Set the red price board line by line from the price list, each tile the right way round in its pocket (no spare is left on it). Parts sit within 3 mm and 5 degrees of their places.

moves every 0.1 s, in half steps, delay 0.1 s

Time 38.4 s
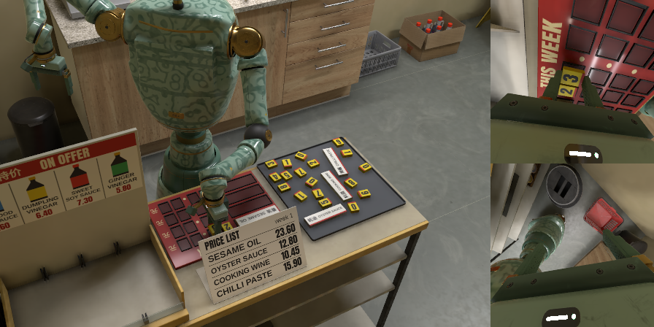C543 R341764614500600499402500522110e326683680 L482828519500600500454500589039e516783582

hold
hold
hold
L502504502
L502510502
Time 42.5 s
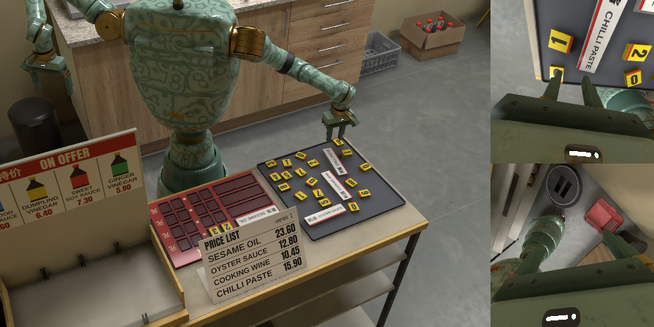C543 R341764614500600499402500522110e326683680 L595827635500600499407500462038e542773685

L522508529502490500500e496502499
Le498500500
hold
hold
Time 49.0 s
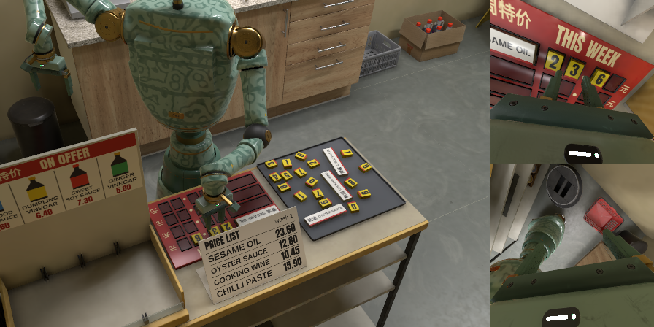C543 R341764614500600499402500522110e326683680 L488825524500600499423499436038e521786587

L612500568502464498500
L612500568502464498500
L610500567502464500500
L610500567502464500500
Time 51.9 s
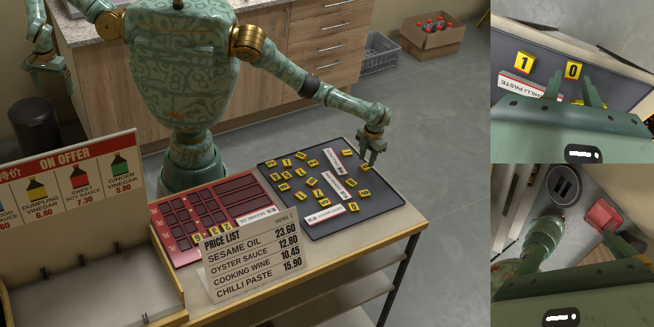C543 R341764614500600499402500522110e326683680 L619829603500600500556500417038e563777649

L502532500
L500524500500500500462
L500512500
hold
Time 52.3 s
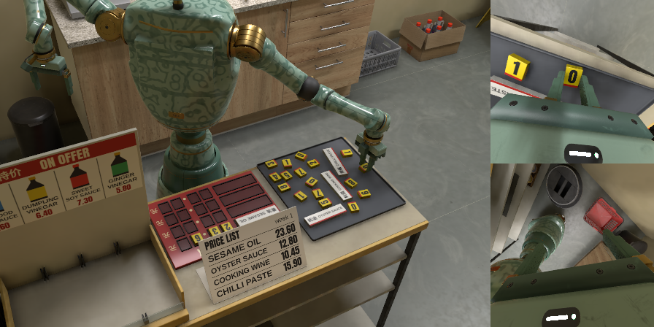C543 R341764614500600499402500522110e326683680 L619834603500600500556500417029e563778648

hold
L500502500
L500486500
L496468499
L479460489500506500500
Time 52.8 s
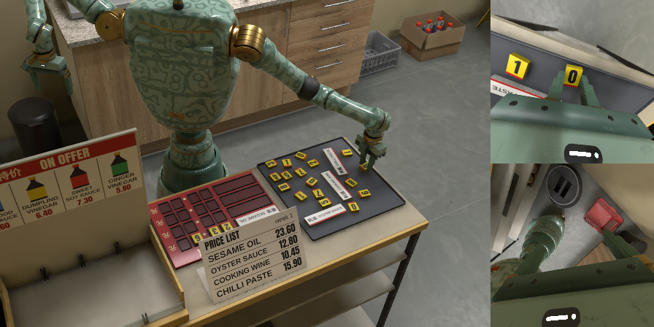C543 R341764614500600499402500522110e326683680 L619831602501600500556500417029e563778649

L457464476500512500500
L431476460502520502500
L410488447502526502500
L397494438500532502500e484516498
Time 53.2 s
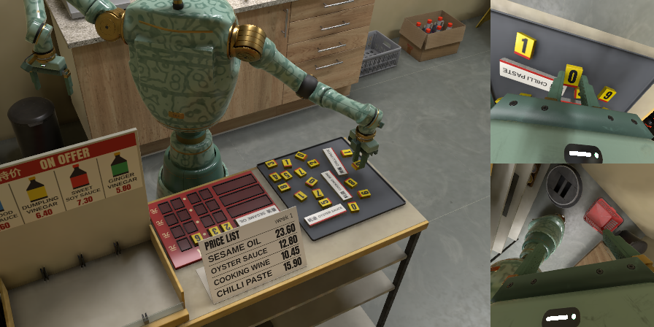C543 R341764614500600499402500522110e326683680 L605825594501600501544500410029e561778651

L390498435500534502500e485516490
L390500435500532502500e492512485
L390500435500532502500e497508477
L390500433500534502500e500508468
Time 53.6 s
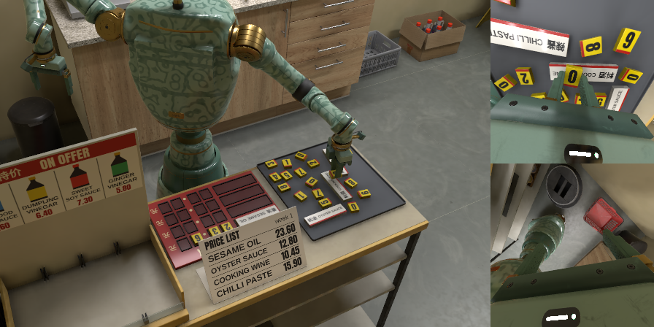C543 R341764614500600499402500522110e326683680 L582825581501600501521500402029e559781648

L388500432500534502500e502508458
L388500434500534502500e501508450
L390500435500534502500e498506439
L390500433500534502500e493508430
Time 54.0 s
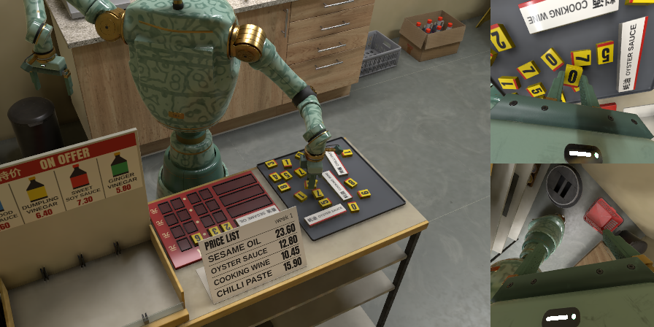C543 R341764614500600499402500522110e326683680 L558825567501600501495501400029e559783637

L390498433498532502500e486510423
L390498435498532502500e477512420
L390498435500534502500e465514415
L388500432500534502500e451516413
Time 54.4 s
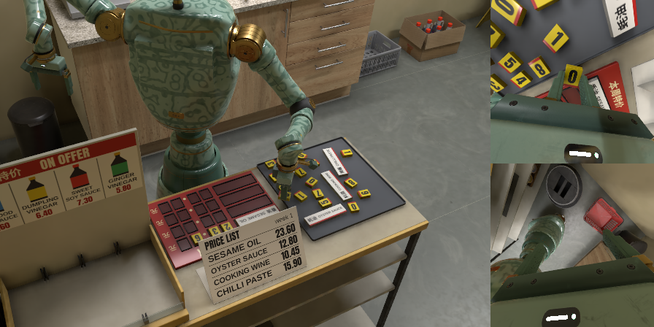C543 R341764614500600499402500522110e326683680 L534825553501600501471501404029e555785620

L388500432500534502500e439516415
L390498435498534502500e428514418
L390498435498534500500e420512420
L390498435498532500500e412506423
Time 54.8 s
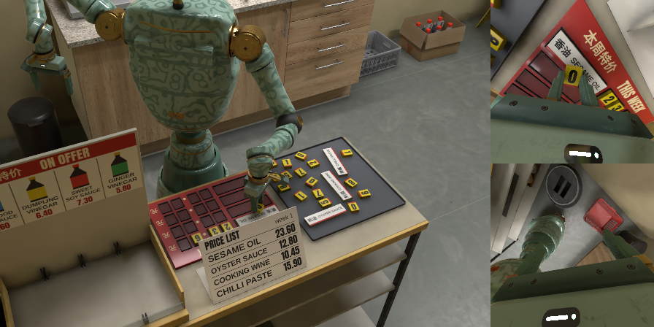C543 R341764614500600499402500522110e326683680 L511825538501600501448501414029e540788602

L388498432500532502500e407498427
L388498432500534502500
L388498434498534500500
L390498435498534500500
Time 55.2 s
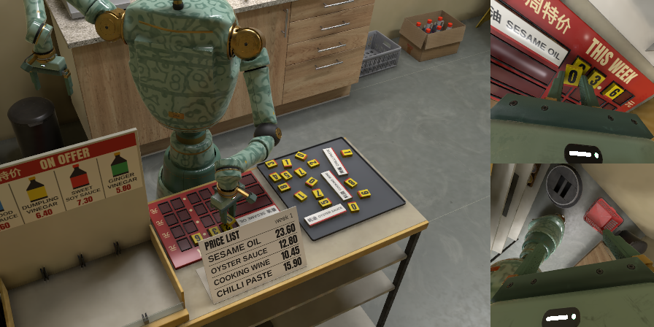C543 R341764614500600499402500522110e326683680 L484825522501600501427501432029e520786586

L390498435498534502500
L397498438498532502500
L407498445498528502500
L429500458498522502500
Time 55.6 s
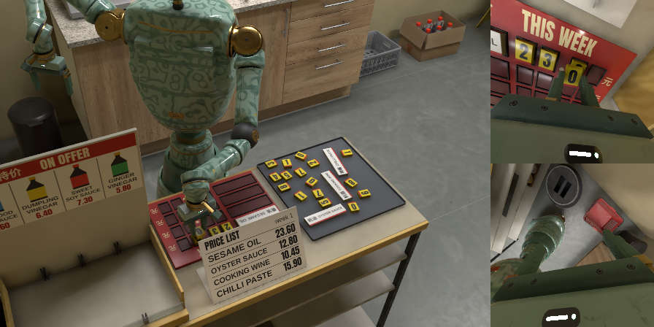C543 R341764614500600499402500522110e326683680 L465825511500600501415501448029e501774573

L453504471498514500500
L478510485498508500500
L493512493
L500512498
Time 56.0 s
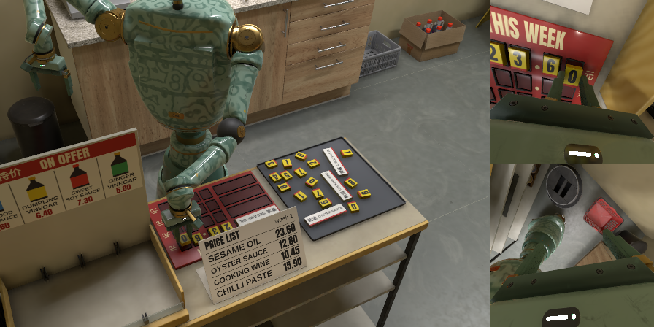C543 R341765614500600499402500522110e326683680 L458827507501600500411501454029e494768570

L500508500
L500504502
hold
hold
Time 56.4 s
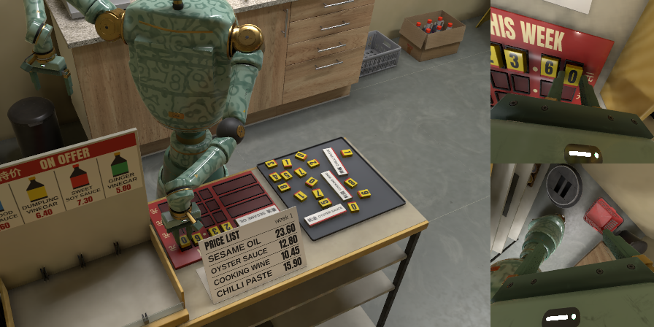C543 R341764614500600499402500522110e326683680 L458828507500600500411500454029e494768570

hold
L502502498
L502506498
L502510498
L502512500
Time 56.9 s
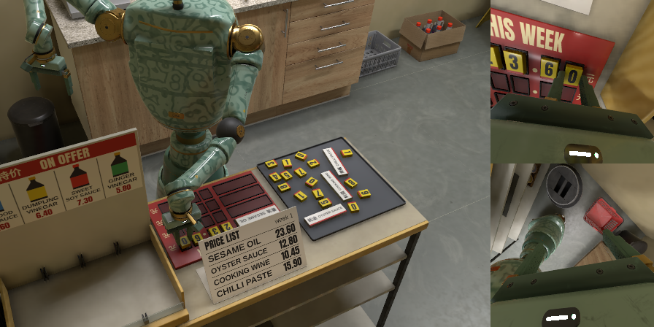C543 R341764614500600499402500522110e326683680 L459830507500600500411500454029e493768570

L500510500
L500510502500500500510
L500506500500500500505
hold
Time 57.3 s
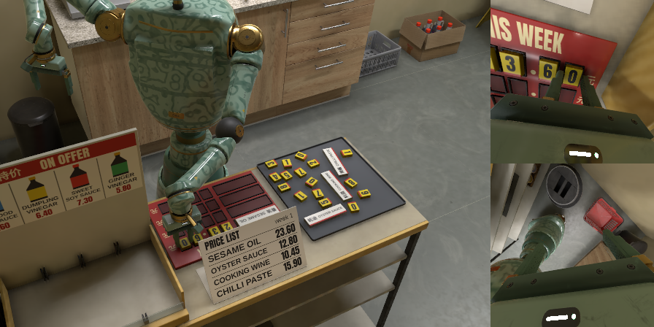C543 R341765614500600499402500522110e326683680 L459832507501600500411500454034e493768570

hold
L502496502
L502484500
L504470503
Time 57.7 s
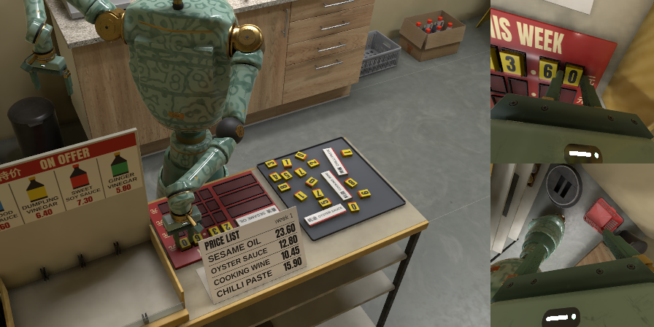C543 R341765614500600499402500522110e326683680 L459830507500600500411500454034e494768570

L520468513500492500500
L543474526500480500514
L573486540500468500500
L594496551500460500500
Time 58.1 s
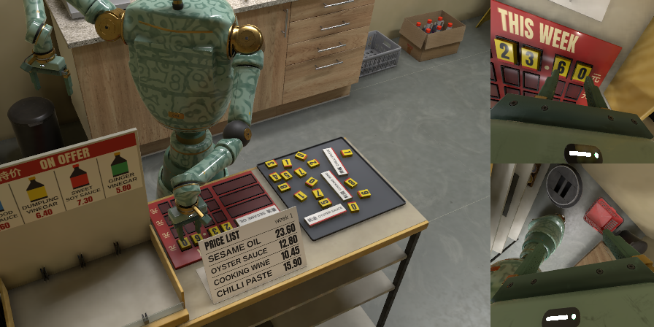C543 R341765614500600499402500522110e326683680 L467825512500600499418500442048e503776575

L607502557502454500500e585554556
L615500558502452500500
L619500557502452498500
L620502555502450498500
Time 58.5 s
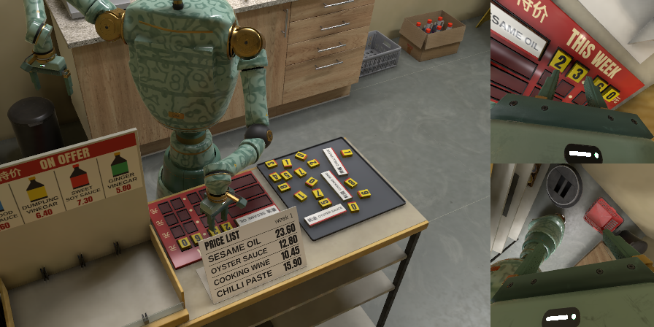C543 R341764614500600499402500522110e326683680 L491825524500600499443499418048e522787588

L620502551502450500500
L623500547500450500500
L626500541500450498500e575498557
L624500537502452498500e566492551
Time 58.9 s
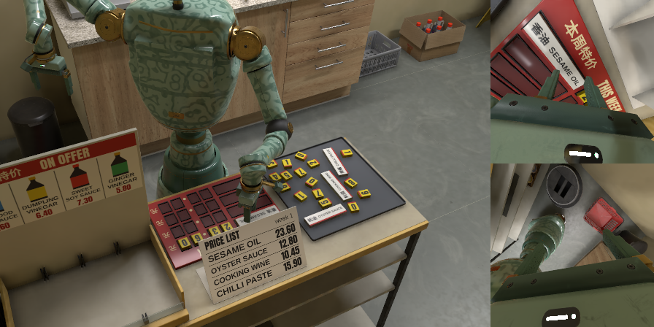C543 R341764614500600499402500522110e326683680 L517825534500600499476499403048e539788601

L625500533502452500500e560488547
L627500527500450500500e553486542
L629500520500450498500e544484532
L627500513500452498500e537482521
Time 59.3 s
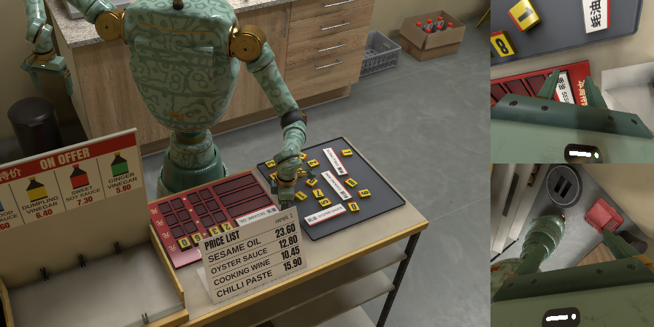C543 R341764614500600499402500522110e326683680 L545825540500600500513500401048e551785610

L620504508500456500500e529482510
L610508505500458500500e520484501
L589510500500466498500
L561510498500476498500
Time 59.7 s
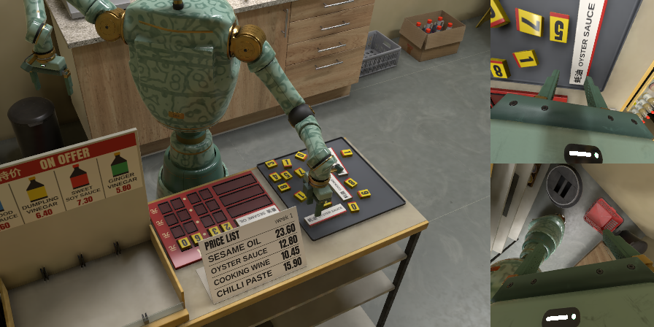C543 R341764614500600499402500522110e326683680 L570827540500600500545500410048e556782611

L531506498
L510502499
hold
L498500500500500500500
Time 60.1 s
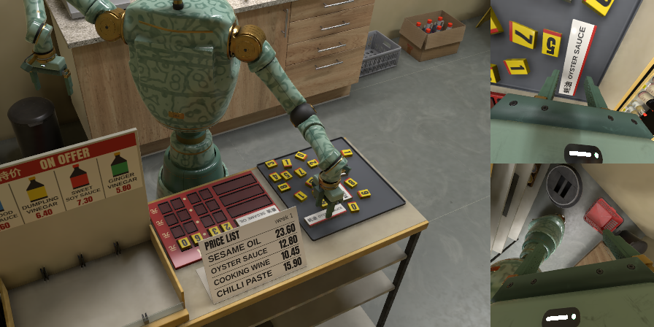C543 R341764614500600499402500522110e326683680 L572827540500600500547500412048e556781610

L498502500
L498516500
L496532497
L496532497
L500524500500500500460
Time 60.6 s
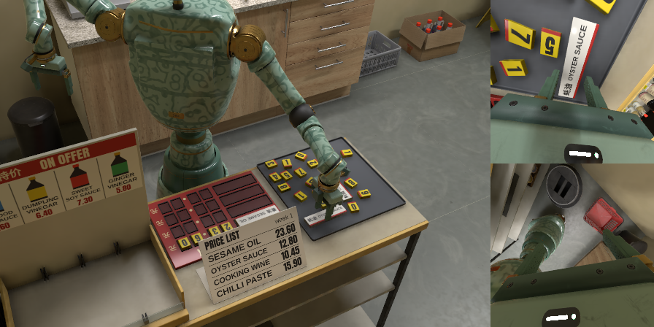C543 R341764614500600499402500522110e326683680 L572832540500600500547500412048e555782610

L500512502500500500460
L500504502500500500460
hold
L500500500
L500484500
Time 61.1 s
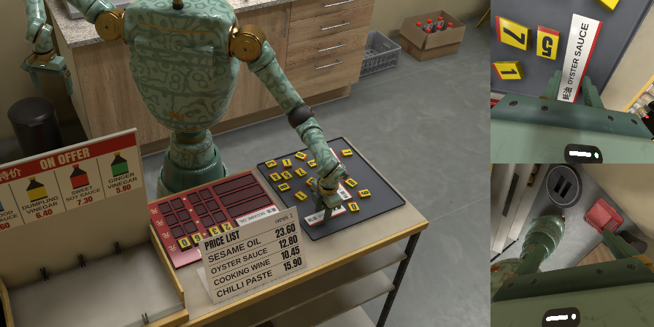C543 R341765614500600499402500522110e326683680 L572834540500600500547500412039e554782610

L498466502500502500500
L490466503500516500500
L477476505500534500500
L465478507500556500500
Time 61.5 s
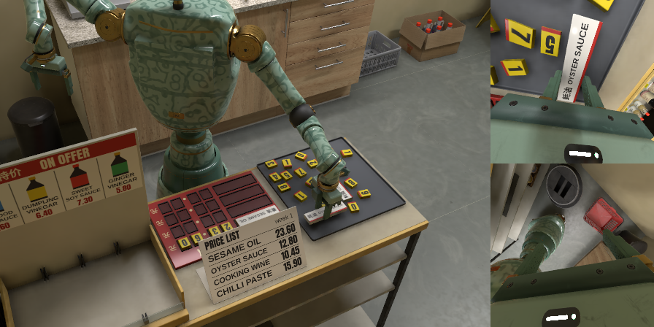C543 R341764614500600499402500522110e326683680 L570828540500600500540500408039e556781611

L454478510500572500500e502504512
L448484511500580500500e496506512
L444496513502586500500e496508512
L444500511502588500500e497506510
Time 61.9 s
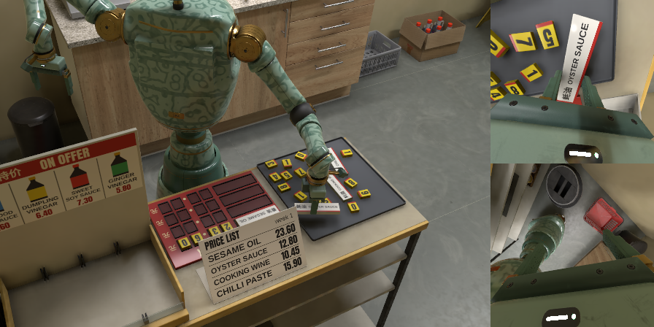C543 R341764614500600499402500522110e326683680 L560825542501600500486500401039e556782614

L444500513502586502500e495508509
L444498513502586502500e493508507
L444500513500588500500e493508505
L446500511500588500500e491508505
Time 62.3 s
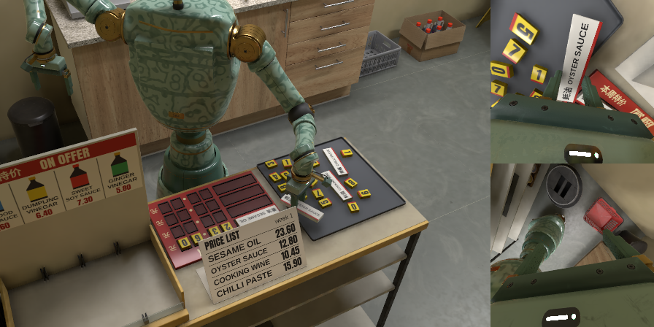C543 R341764614500600499402500522110e326683680 L546825545501600500422500437039e555784616

L444500511502586500500e490508503
L444500513502586500500e490508501
L444500513500588502500e490508501
L444500513500588502500e488508498
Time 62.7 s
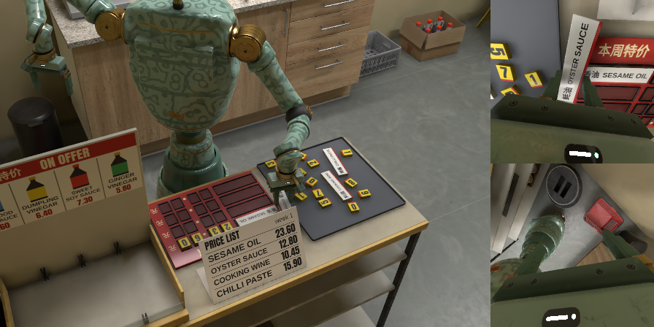C543 R341765614500600499402500522110e326683680 L536825547501600500401501489039e552786616

L444498511500586500500e486508496
L446498511500586500500e485510494
L446500511502586500500e485510492
L446500511502582500500e500496488
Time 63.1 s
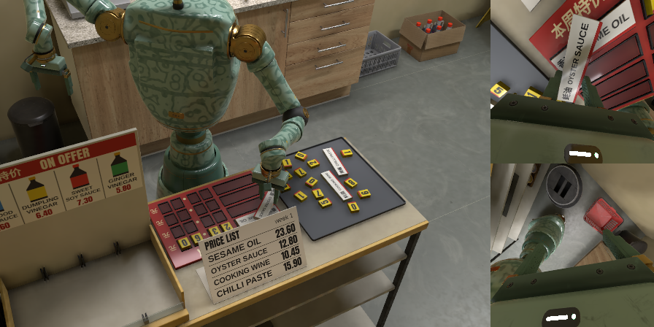C543 R341765614500600499402500522110e326683680 L522825550500600500419500559039e549788615

L452500510500574500500e506492489
L465502507500556502500
L477504507500536502500
L487508504500518500500
